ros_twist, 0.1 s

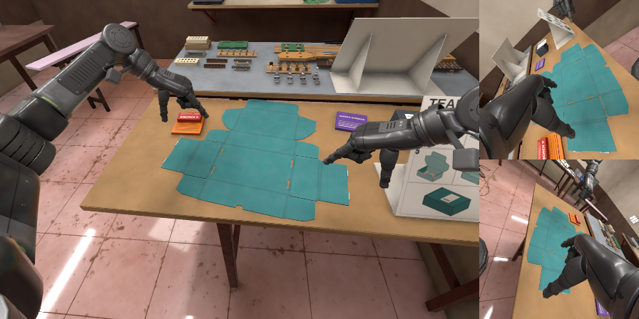R 497 -69 956, 2 8 -100, 16 98 8, 72, tips 15 -12 123, 15 106 124, 6 43 75, -10 40 67, -22 39 60. L 555 375 956, 3 -8 -100, -35 93 -9, 72, tips 15 12 123, 15 -106 124, 6 -44 74, -10 -40 66, -22 -39 60. Base. Head 21 41. Camera 116 32 1329, 64 27 -72, 36 -93 -3

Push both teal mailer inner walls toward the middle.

right_twist: {linear: {x: 0.000, y: 0.003, z: -0.010}, angular: {x: 0.00, y: 0.00, z: 0.00}}
right_gripper: {position: 0.071}
right_thumb: {thumb_x: 0.000, thumb_y: 0.000, thumb_z: 0.000}
right_index: {index_x: 0.000, index_y: 0.000, index_z: 0.000}
right_middle: {middle_x: 0.000, middle_y: 0.000, middle_z: 0.000}
right_ring: {ring_x: 0.000, ring_y: 0.000, ring_z: 0.000}
right_little: {little_x: 0.000, little_y: 0.000, little_z: 0.000}
left_twist: {linear: {x: 0.002, y: -0.003, z: -0.012}, angular: {x: 0.00, y: 0.00, z: 0.00}}
left_gripper: {position: 0.072}
left_thumb: {thumb_x: 0.000, thumb_y: 0.000, thumb_z: 0.000}
left_index: {index_x: 0.000, index_y: 0.000, index_z: 0.000}
left_middle: {middle_x: 0.000, middle_y: 0.000, middle_z: 0.000}
left_ring: {ring_x: 0.000, ring_y: 0.000, ring_z: 0.000}
left_little: {little_x: 0.000, little_y: 0.000, little_z: 0.000}
cmd_vel: {linear: {x: 0.000, y: 0.000}, angular: {z: 0.00}}
head: {pan: 0.00, tilt: 0.00}
